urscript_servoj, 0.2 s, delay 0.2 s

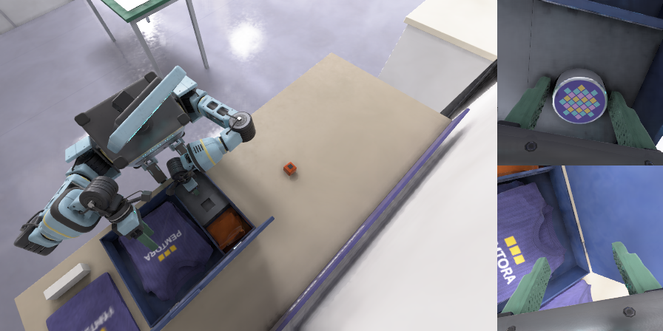R joints 149 40 -74 102 84 -101 -30, 557 -197 1137, 57 -1 -82, 82 0 57, 70. L joints 133 14 -95 120 97 -83 15, 356 0 847, 0 0 -100, -100 0 0, 65. Torso joints 305. Base. Camera 871 -13 1850, -37 25 -89, 66 75 -6
servoj([2.5947, 0.6952, -1.2915, 1.7749, 1.4714, -1.7703, -0.5155]) # right
rq_move(93) # right
servoj([2.3183, 0.2428, -1.6590, 2.0897, 1.6856, -1.4503, 0.2647]) # left
rq_move(104) # left
set_torso([0.305])
set_base([0.000, 0.000, 0.0000])

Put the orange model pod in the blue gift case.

servoj([2.5952, 0.6939, -1.2918, 1.7740, 1.4713, -1.7706, -0.5153]) # right
servoj([2.3859, 0.2884, -1.5603, 2.0735, 1.8030, -1.5285, 0.2143]) # left
set_base([0.000, 0.000, 0.0001])
